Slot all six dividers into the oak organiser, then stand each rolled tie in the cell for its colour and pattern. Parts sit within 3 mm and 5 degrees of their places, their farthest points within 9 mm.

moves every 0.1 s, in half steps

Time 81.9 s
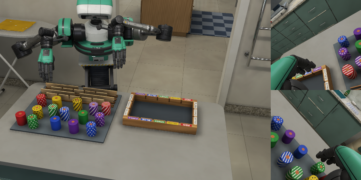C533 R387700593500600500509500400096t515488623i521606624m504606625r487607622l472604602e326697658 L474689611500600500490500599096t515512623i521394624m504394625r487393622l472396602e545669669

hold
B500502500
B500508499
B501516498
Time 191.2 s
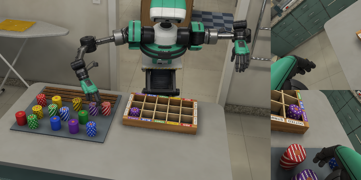C533 R443738583500600500565500424070t515504624i524589626m506589626r490540566l478539559e426697682 L641689609500600500500500600096t515512623i521394624m504394625r487393622l472396602e679683697

R499536496i500495500e501502498
R501528498t500505500i500495500m500495500
R500514500t500504500i500495500m500495500
Rt500504500i500495500m500495500
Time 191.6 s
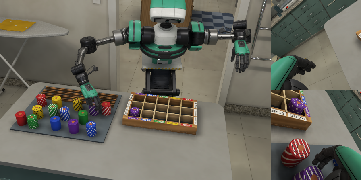C533 R443744582500600501565500424058t515510624i524583626m506583626r490540566l478539559e426697681 L641689609500600500500500600096t515512623i521394624m504394625r487393622l472396602e679683697

Rt500504500i500495500m500495500
Rt500504500i500495500m500495500
Rt500504500i500495500m500495500
Rt500504500i500495500m500494500
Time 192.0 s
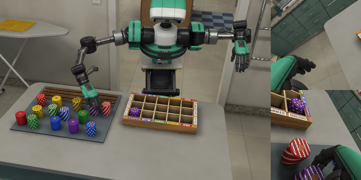C533 R443744582500600500565500424048t515513625i524577626m506577626r490540566l478539559e426697681 L641689609500600500500500600096t515512623i521394624m504394625r487393622l472396602e679683697

Rt500499500i500498500m500499500
Rt500505500i499498500m500498499
Rt500511498i499497499m500496498r500500497l501500498
Rt501515498i499495499m500494498
R500496500i500494499r500500497l501501497
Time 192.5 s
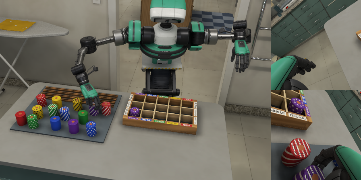C533 R443744582500600501565500424046t515515624i524577625m506576625r490540563l479539557e426697681 L641689609500600500500500600096t515512623i521394624m504394625r487393622l472396602e679683697

R500490500t501513498i500492499m500492498r500500497
R500470500l501501498
R500448500r500500497l500500498
R504420501
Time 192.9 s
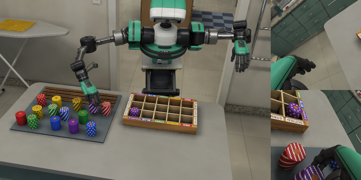C533 R443737582500600500565500424046t515515624i524576625m506575625r490540560l479540555e426696681 L641689609500600500500500600096t515512623i521394624m504394625r487393622l472396602e679683697

R516404503t501514498r500501497l500500498
R551416507
R586446508r500501497l500501498
R608476511
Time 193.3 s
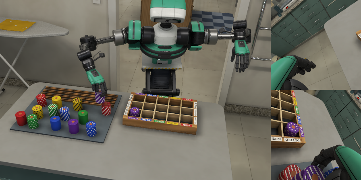C533 R455722583500600500565500424046t515515624i524576625m506575625r490541557l478541553e426694680 L641689609500600500500500600096t515512623i521394624m504394625r487393622l472396602e679683697

R614492511
R616498512r500501499l500501499
R616500514e510504478
R616500514
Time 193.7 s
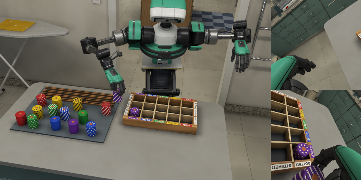C533 R480722586500600501565501424046t515515624i524576625m506575625r490542556l478542551e427696676 L641689609500600500500500600096t515512623i521394624m504394625r487393622l472396602e679683697

R614498511
R612510513
R602520511
R569534509
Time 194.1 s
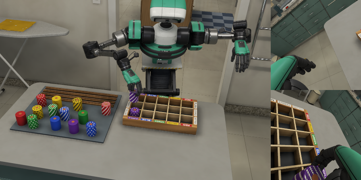C533 R502725588500600501565500424046t515515624i524576625m506575625r490542556l478542551e432699667 L641689609500600500500500600096t515512623i521394624m504394625r487393622l472396602e679683697

R533542503498500499500
R510530501
R501512503
hold
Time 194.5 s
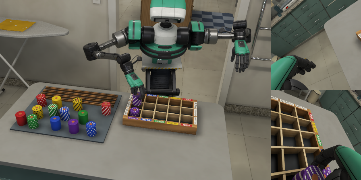C533 R505730589500600500565500424046t515515624i524576625m506575625r490542556l478542551e433702667 L641689609500600500500500600096t515512623i521394624m504394625r487393622l472396602e679683697

hold
R499518497
R497540495503500499500
R499554497
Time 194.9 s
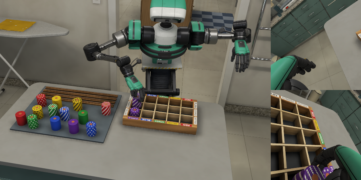C533 R505735588501600501565500424046t515515624i524576625m506575625r490542556l478542551e433703667 L641689609500600500500500600096t515512623i521394624m504394625r487393622l472396602e679683697

R500556500e497508508
R499546502
R500530500
R500514500
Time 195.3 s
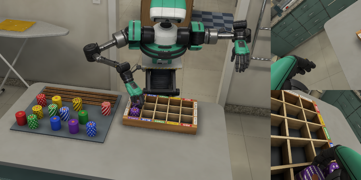C533 R505744588501600501565500424046t515515624i524576625m506575625r490542556l478542551e433704668 L641689609500600500500500600096t515512623i521394624m504394625r487393622l472396602e679683697

hold
R499502502
hold
Rt501510499i499495499m500495499r500501500
R500500500t500503500i500498500m500498500
Rt500499500i500501500m500501500r500499500
Rt500499500i500501500m500501500r500499500
Rt500498500i500502500m500502500
Rt500498500i500503500m500502500
R500494500t500494500i500507500m500507500r500500501l500499501
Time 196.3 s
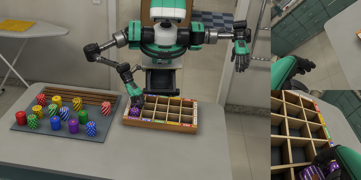C533 R505744588501600501565500424050t515512624i524578625m506577625r490542556l478542551e433705668 L641689609500600500500500600096t515512623i521394624m504394625r487393622l472396602e679683697

R500476500t500491500i500511500m500512500r500498503l500500503
R494458500t500493500r500499506l501498505
R465448497i499506500l500499503
R432450494r500500503l501497504
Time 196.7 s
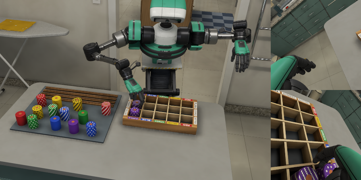C533 R502737588501600501565500424069t515504624i524589625m506589625r491540561l478540556e432702669 L641689609500600500500500600096t515512623i521394624m504394625r487393622l472396602e679683697

R408470492r500500502
R395490492r500500502l501499503
R389500490
R391500491499500502500r500500502
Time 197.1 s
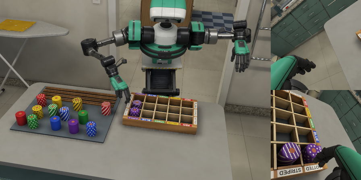C533 R481733586501600501565500424071t515504624i523589625m506589625r491540564l479539558e427698677 L641689609500600500500500600096t515512623i521394624m504394625r487393622l472396602e679683697

R399502491r500500502l500500501
R410504491
R434518495
R463530498
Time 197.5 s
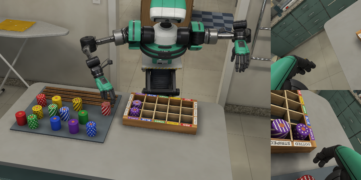C533 R463734584500600500565500424071t515504624i523589625m506589625r491540566l479539559e426696681 L641689609500600500500500600096t515512623i521394624m504394625r487393622l472396602e679683697

R485522499
R496508499
hold
hold
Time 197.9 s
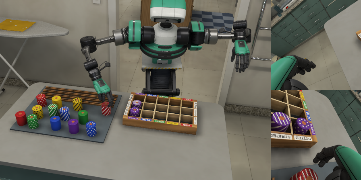C533 R460738584500600501565501424071t515504624i523589625m506589625r491540566l479539559e426697682 L641689609500600500500500600096t515512623i521394624m504394625r487393622l472396602e679683697

R502512501498500499500t500504500i500498500m500497500
R504526501t500506500i500495500m500495500
R502530501t500506500
R500522500t500505500i500495500m500495500
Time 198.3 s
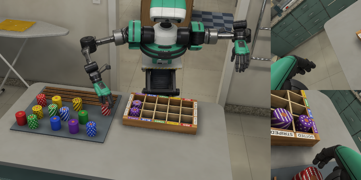C533 R461742584500600500565500424062t515509624i523586625m506585625r491540566l479539559e426698682 L641689609500600500500500600096t515512623i521394624m504394625r487393622l472396602e679683697

R500512500t500505500i500495500m500495500
Rt500505500i500495500m500495500
Rt500504500i500495500m500495500
Rt500504500i500495500m500495500
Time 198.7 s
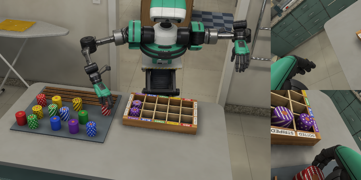C533 R460744584500600500565500424051t515514624i523580625m506580625r491540566l479539559e426698682 L641689609500600500500500600096t515512623i521394624m504394625r487393622l472396602e679683697

Rt500504500i500495500m500495500
Rt500499500i500495500m500499500
Rt500503500i500499500m500499500
Rt500509499i500498499m500497499r499500498l500501498
Rt501515498i500496499m500494498r500500497l501500497
Ri499495499
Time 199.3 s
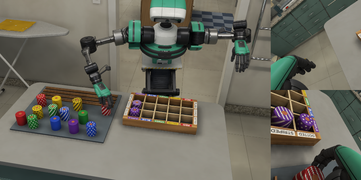C533 R461744584500600500565500424047t515515624i524577625m506577625r490540565l479539559e426698682 L641689609500600500500500600096t515512623i521394624m504394625r487393622l472396602e679683697

R500496500t501513498i499493499m500493498r500500497l501501497
R500490500r500500497l501500497
R500472500
R502452501m500493499r500500497l500500498e499484497
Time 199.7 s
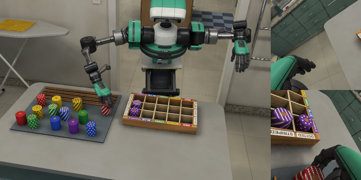C533 R460743584500600500565500424046t515516624i524577625m506577625r490540561l479539555e426698682 L641689609500600500500500600096t515512623i521394624m504394625r487393622l472396602e679683697

R504424501
R513408500
R543420498r499501498l500501498
R574444493
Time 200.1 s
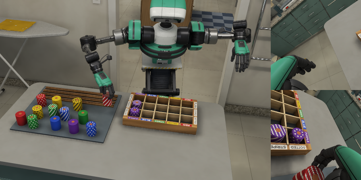C533 R463727584500600500565499424046t515516624i524577625m506577625r491540559l479540553e426695679 L641689609500600500500500600096t515512623i521394624m504394625r487393622l472396602e679683697

R598472491
R606488492r500501499l500501499
R610498493
R610500493e529510446
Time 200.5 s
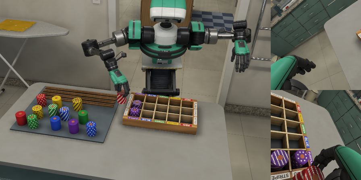C533 R483721582500600500565500424046t515516624i524577625m506577625r490541557l478541551e431698669 L641689609500600500500500600096t515512623i521394624m504394625r487393622l472396602e679683697

R610498493r500501499
R608498492
R610498493
R610500493
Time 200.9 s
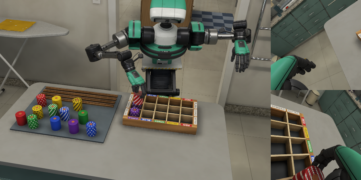C533 R509722580500600500565500424046t515516624i524577625m506577625r490542556l478541551e439700657 L641689609500600500500500600096t515512623i521394624m504394625r487393622l472396602e679683697

R610498493
R610500493
R608498492e567496445
R608500492e570492450
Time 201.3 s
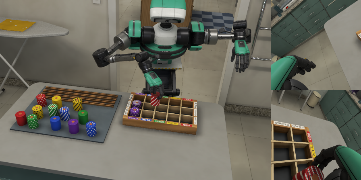C533 R530722579500600500565500424046t515516624i524577625m506577625r490542556l478541551e453701644 L641689609500600500500500600096t515512623i521394624m504394625r487393622l472396602e679683697

R608498492
R609500495
R609498495
R608500492
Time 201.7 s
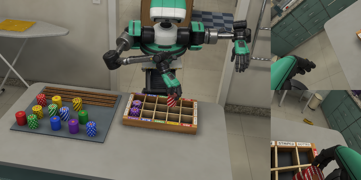C533 R556722577500600500565500424046t515516624i524577625m506577625r490542556l478541551e470700635 L641689609500600500500500600096t515512623i521394624m504394625r487393622l472396602e679683697

R604510493
R593522493
R560536497e547504491
R528542499
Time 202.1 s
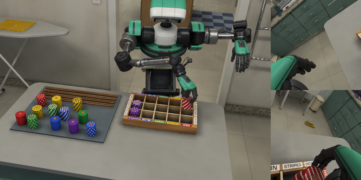C533 R575726576500600500565500424046t515516624i524577625m506577625r490542556l478541551e486700631 L641689609500600500500500600096t515512623i521394624m504394625r487393622l472396602e679683697

R504528499
R500510500
R498500499500500500500
hold
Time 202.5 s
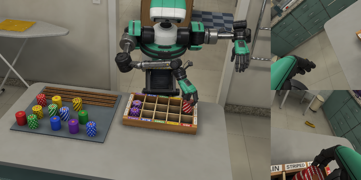C533 R575730576500600500565500424046t515516624i524577625m506577625r490542556l478541551e486701631 L641689609500600500500500600096t515512623i521394624m504394625r487393622l472396602e679683697

R500502500
R499518502497500501500
R499536502497500503500
R499550502t499513498r500501499l500501500
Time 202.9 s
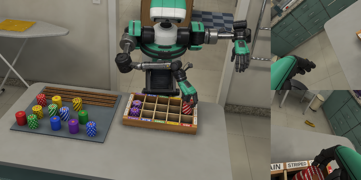C533 R575734576499600499565500424046t515516624i524577625m506577625r490542556l478541551e486703632 L641689609500600500500500600096t515512623i521394624m504394625r487393622l472396602e679683697

R499554502
R500544500
R500530500
R500514500
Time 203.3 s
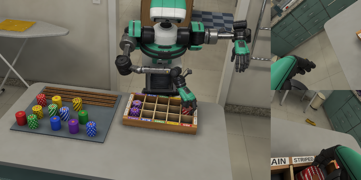C533 R576743576499600499565500424046t514516624i524577625m506577625r490543556l478542551e485707633 L641689609500600500500500600096t515512623i521394624m504394625r487393622l472396602e679683697

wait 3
Rt501513498
Rt501510499i500495500m500494499
Rt500503500i500498500m500498500
Rt500499500i500501500m500501500
Rt500499500m500501500
Rt500498500i500502500m500502500
Rt500498500i500503500m500503500
R499494502t500494500i500506500m500507500r500499501l500499501
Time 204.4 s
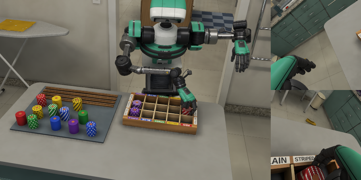C533 R575744576499600499565500424052t514513624i524580625m506580626r490543556l478542551e485708633 L641689609500600500500500600096t515512623i521394624m504394625r487393622l472396602e679683697

R499476502t500491500i500510500m500511500r500499502l500500503
R494458498r500498506l500499504
R469448492500506500500t501495500m500505500r500499504l501498506
R438450483500514500500r500497504e458476500
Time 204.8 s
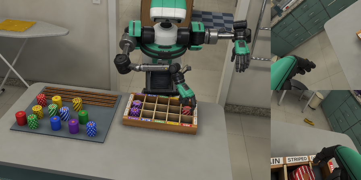C533 R571735575499600499563500422069t515505624i524589625m506590626r490541561l478540556e484705633 L641689609500600500500500600096t515512623i521394624m504394625r487393622l472396602e679683697

R413468477500520500500r500498504l500499502e442484508
R400488472500524500500l500500502e435494516
R396498471500524500500
R396500471500524500500r500501502
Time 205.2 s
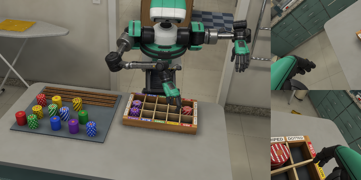C533 R553733570499600499551499414070t515504624i524589625m506590626r490539564l478540558e471703635 L641689609500600500500500600096t515512623i521394624m504394625r487393622l472396602e679683697

R396500471500524500500
R396500471500524500500l501499501
R396500471502524501500
R396500471502524501500r500500501e456492525
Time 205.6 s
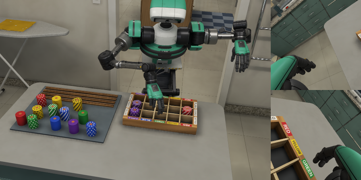C533 R528733563499600499532500405070t515504624i524589625m506590626r490540566l479539560e460703641 L641689609500600500500500600096t515512623i521394624m504394625r487393622l472396602e679683697

R396500471500524500500e457490526
R396500471500524500500e460492524
R396500471500524500500e467494523
R396500471500524500500e472494520
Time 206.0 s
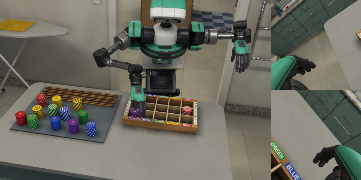C533 R509733557499600500517500402070t515504624i524589625m506590626r490540566l479539560e451702646 L641689609500600500500500600096t515512623i521394624m504394625r487393622l472396602e679683697

R398498472500524500500e475492519
R397500474500524500500
R396498471500524500500
R396498471500524500500
